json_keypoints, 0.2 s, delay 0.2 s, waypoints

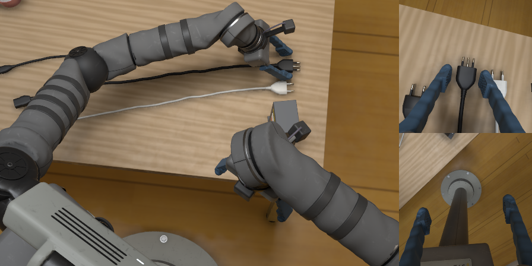R 327 -94 385, 0 0 -100, 6 -100 0, 124. L 689 84 20, 33 -42 -84, -78 -62 0, 48. Camera 104 -200 1556, 20 20 -96, 66 -75 -3
{"right": {"points": [326.6, -94.1, 504.8, 322.3, -22.1, 384.8, 330.7, -165.9, 384.7]}, "left": {"points": [649.3, 133.7, 121.1, 662.9, 62.5, 19.7, 716.0, 104.5, 19.9]}}

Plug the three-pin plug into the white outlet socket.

{"right": {"points": [326.9, -94.2, 504.7, 322.6, -22.2, 384.8, 330.9, -166.0, 384.7]}, "left": {"points": [650.6, 133.4, 119.5, 666.7, 65.8, 17.4, 712.1, 101.3, 17.4]}}
